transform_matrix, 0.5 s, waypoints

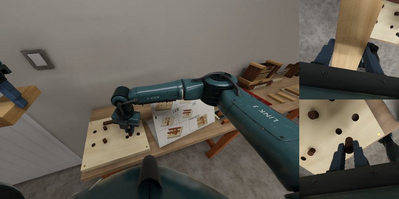R 379 97 123, -1 0 -100, -15 -99 0, 17. L 298 376 373, 0 0 -100, 30 -95 0, 57. Base. Head 0 41. Camera 114 0 554, 75 0 -66, 0 -100 0
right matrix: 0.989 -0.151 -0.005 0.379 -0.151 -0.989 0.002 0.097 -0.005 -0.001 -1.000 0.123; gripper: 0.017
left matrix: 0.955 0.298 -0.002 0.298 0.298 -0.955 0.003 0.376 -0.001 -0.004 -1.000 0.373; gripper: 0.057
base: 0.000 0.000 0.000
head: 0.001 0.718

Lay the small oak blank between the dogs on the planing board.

right matrix: 0.989 -0.149 0.002 0.395 -0.149 -0.989 0.006 0.125 0.001 -0.007 -1.000 0.085; gripper: 0.000
left matrix: 0.955 0.298 -0.001 0.298 0.298 -0.955 0.003 0.376 0.000 -0.003 -1.000 0.373; gripper: 0.047
